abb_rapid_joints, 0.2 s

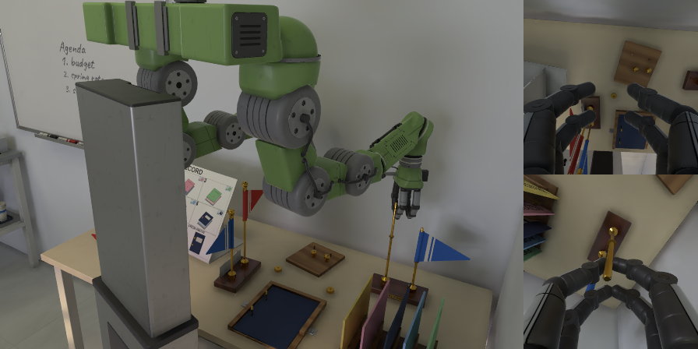R joints -3 20 54 31 48 -133 3, 616 -176 268, 0 -2 -100, 66 75 -1, 0, tips 18 -7 146, 18 6 146, -18 7 146, -18 -5 146. L joints 0 -1 86 28 119 149 -130, 548 194 334, 0 0 -100, 35 -94 0, 34, tips 18 25 147, 18 -25 146, -18 -25 146, -18 25 146. Torso joints 839. Base. Camera -428 -737 815, 62 70 -36, 75 -66 2
T_ROB_R: MoveAbsJ [-2.8,20.0,54.2,30.9,47.9,-133.0,3.1], vmax, fine, tool0;
T_ROB_R: g_MoveTo 0.0;
T_ROB_R: Set_thumb [18.3,-7.1,146.1];
T_ROB_R: Set_index [18.4,6.4,145.7];
T_ROB_R: Set_middle [-18.4,6.6,145.8];
T_ROB_R: Set_ring [-18.4,-4.7,145.9];
T_ROB_L: MoveAbsJ [-0.3,-0.6,85.8,28.3,118.8,149.3,-130.2], vmax, fine, tool0;
T_ROB_L: g_MoveTo 34.4;
T_ROB_L: Set_thumb [18.4,25.3,146.7];
T_ROB_L: Set_index [18.4,-25.1,146.5];
T_ROB_L: Set_middle [-18.4,-25.1,146.5];
T_ROB_L: Set_ring [-18.4,24.8,146.5];
Set_torso [838.9];
Set_base [0.0,0.0,0.0];

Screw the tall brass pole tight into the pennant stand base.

T_ROB_R: MoveAbsJ [-2.9,19.9,54.4,31.0,48.1,-133.2,3.0], vmax, fine, tool0;
T_ROB_R: g_MoveTo 0.1;
T_ROB_R: Set_ring [-18.4,-4.8,146.0];
T_ROB_L: MoveAbsJ [-0.3,-0.7,85.8,28.3,118.8,149.3,-130.2], vmax, fine, tool0;
T_ROB_L: g_MoveTo 34.6;
T_ROB_L: Set_index [18.4,-25.4,147.0];
T_ROB_L: Set_middle [-18.4,-25.4,147.0];
T_ROB_L: Set_ring [-18.4,25.4,147.0];
Set_base [0.1,-0.1,0.0];
